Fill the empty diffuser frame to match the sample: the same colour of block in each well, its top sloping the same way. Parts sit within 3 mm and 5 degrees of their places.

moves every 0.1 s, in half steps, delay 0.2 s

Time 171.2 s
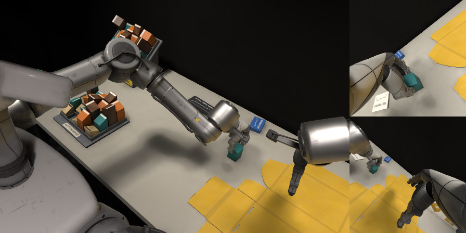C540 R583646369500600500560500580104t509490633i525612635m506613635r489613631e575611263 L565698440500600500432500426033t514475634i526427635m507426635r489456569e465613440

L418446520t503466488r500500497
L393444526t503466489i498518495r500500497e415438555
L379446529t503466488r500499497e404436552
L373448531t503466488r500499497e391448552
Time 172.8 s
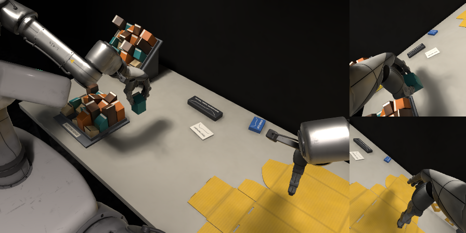C540 R583646369500600500560500580104t509490633i525612635m506613635r489613631e575611263 L468665465501600501431501427032t514475634i526427635m507426635r489454560e366586458

L366488534t503466488e367522427
L366494534t503466488e376528418
L364500536t503466488e387534412
L366514534t503466488
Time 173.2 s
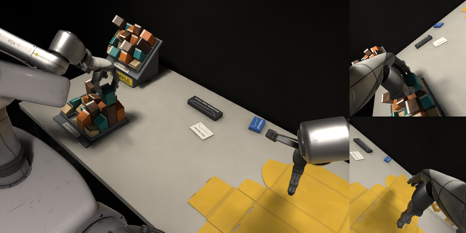C540 R583646369500600500560500580104t509490633i525612635m506613635r489613631e575611263 L440663473501600500431501427032t514475634i526427635m507426635r489454560e336590442

L373526531t503466488
L391544527t503466488
L416558521t503466488
L450556513t503466488
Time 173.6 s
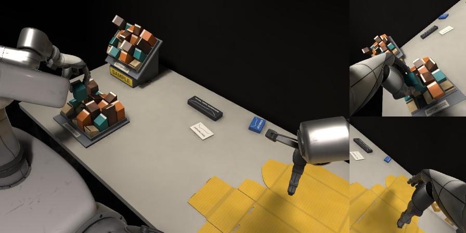C540 R582646369500600500560500580104t509490633i525612635m506613635r489613631e575611264 L414668480501600500431501427032t514475634i526427635m507426635r489454560e317598424

L479540505t503466488
L494520500t503466488
Lt503466488
Lt503466488
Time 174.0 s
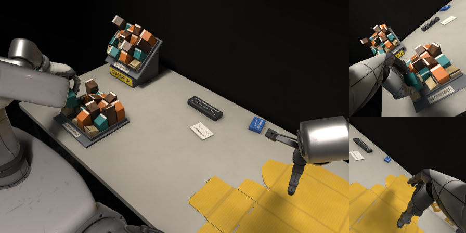C540 R583646369500600500560500580104t509490633i525612635m506613635r489613631e576611264 L407678482500600500431500427032t514475634i526427635m507426635r489454560e316599422

L499498496t503466488
Lt503466488
L499504496500498500500t503466488
L501510496498494501500t503466488
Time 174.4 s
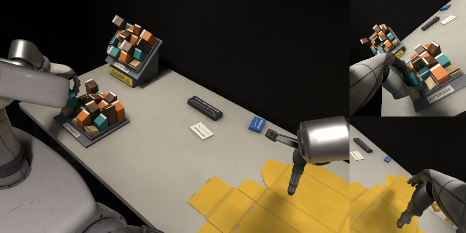C540 R583646369500600500560500580104t509490633i525612635m506613635r489613631e575611264 L407678482500600500432500427032t514475634i526427635m507426635r489454560e316599422

L501522496t503466488
L499534498t503466488
L498544501t503466488
L499546498t503466488
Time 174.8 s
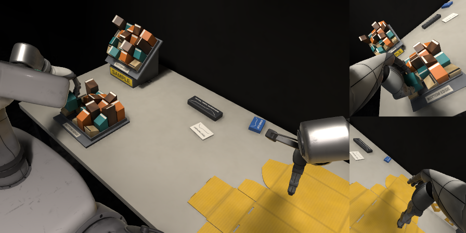C540 R583646369500600500560500580104t509490633i525612635m506613635r489613631e575611264 L407683481500600499434499425032t514475634i526427635m507426635r489454560e317599424

L499538498t504466488
L499528496t504466488
L497520497t504466488
L499516498t504466488
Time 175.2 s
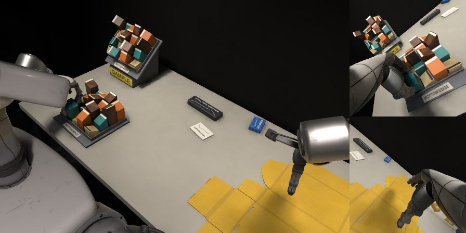C540 R583646369500600500560500580104t509490633i525612635m506613635r489613631e575611264 L407691481499600499434499425032t514475634i526427635m507426635r489454560e320599428

L499514498t504466488
L499516498t504466488
L499512498t504466488
L499508498t504466488
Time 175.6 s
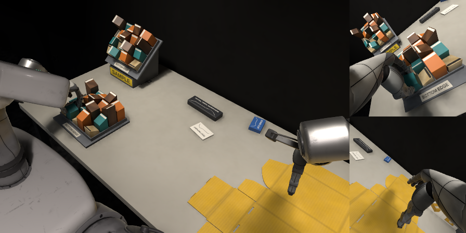C540 R583646369500600500560500580104t509490633i525612635m506613635r489613631e575611264 L407695481500600499434499425032t514475634i526427635m507426635r489454560e322599430

Lt504466488
L499500498t504466488
Lt504466488
Lt504466488
Lt503474492i498513496m499513495
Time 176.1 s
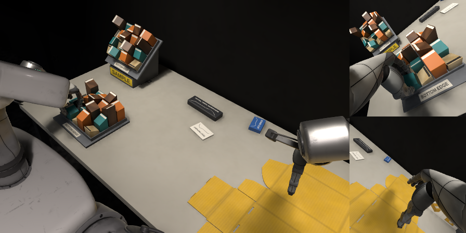C540 R583646369500600500560500580104t509490633i525612635m506613635r489613631e575611264 L407696481500600499434499425032t514475634i526427635m507426635r489454560e322599431

L499500498t501491498i499505499m499505499
L499502498t500501500i500499500m500499500
hold
L497500499i500499500
Lt500500499i500499500m500499500
L499494498t500502500i500497500m500497500
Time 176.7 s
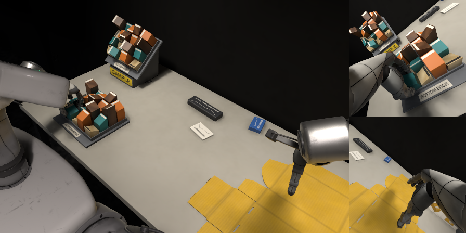C540 R583646369500600500560500580104t509490633i525612635m506613635r489613631e575611264 L407697481500600499434499425036t514477634i526425636m507425636r489454560e322599431

L499482498t499505500i500493500m500493500r500501503
L498464501t499507501i500491500m500491500r500501506
L494438508t499505500m500494500r500501506
L489420518t500502500r500501506
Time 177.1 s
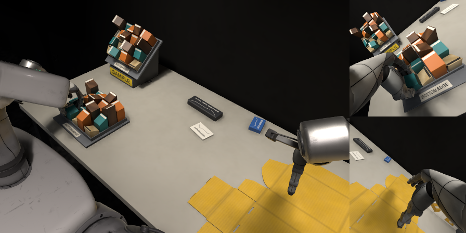C540 R583646369500600500560500580104t509490633i525612635m506613635r489613631e575611264 L407693481500600499434499425047t513482634i526418636m507418636r489455563e321599429

L473412543m499500500r500501505
L457414572r500501504
L449420592
L444428600
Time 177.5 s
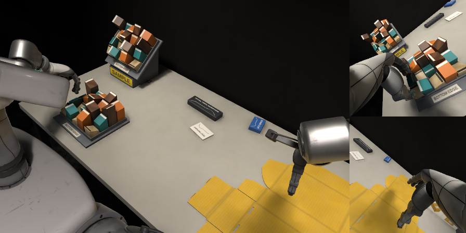C540 R583646369500600500560500580104t509490633i525612635m506613635r489613631e575611264 L402676491500600499433499425052t513484634i526415636m507415636r489456570e316598423

L441434605503500501500
L439442606
L444458595
L452478582
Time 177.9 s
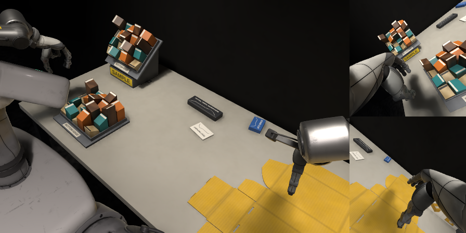C540 R583646369500600500560500580104t509490633i525612635m506613635r489613631e575611264 L390662513500600500433500426052t513484634i526415636m506416636r489456571e319596426

L468500555
L482514527
L492512507
L497504499
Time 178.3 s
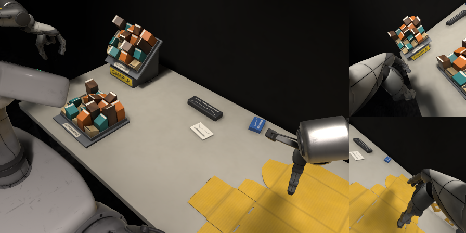C540 R583646370500600500560500580104t509490633i525612635m506613635r489613631e575611264 L383661526500600499433500426052t513484634i526415636m506416636r489456571e324595432

hold
hold
hold
hold
L501498497
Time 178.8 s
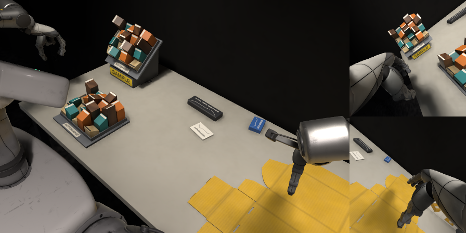C540 R583646369500600500560500580104t509490633i525612635m506613635r489613631e575611264 L383662526500600500433500425052t513484634i526415636m506416636r489456571e324595432

L502498495
hold
hold
hold
hold
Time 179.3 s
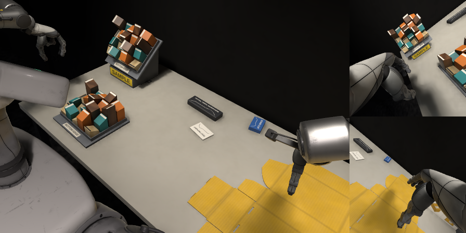C540 R583646369500600500560500580104t509490633i525612635m506613635r489613631e575611264 L383662526500600500433500425052t513484634i526415636m506416636r489456571e324595432

hold
hold
hold
hold
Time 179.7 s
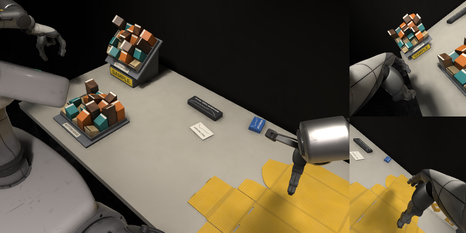C540 R583646369500600500560500580104t509490633i525612635m506613635r489613631e575611264 L383662526500600500433500425052t513484634i526415636m506416636r489456571e324595432

hold
hold
hold
hold
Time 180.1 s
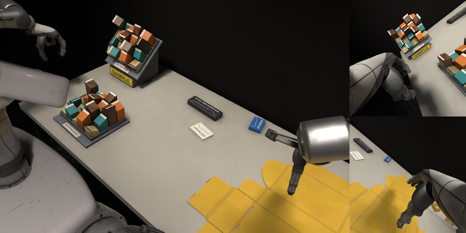C540 R583646369500600500560500580104t509490633i525612635m506613635r489613631e575611264 L383662526500600500433500425052t513484634i526415636m506416636r489456571e324595432

done
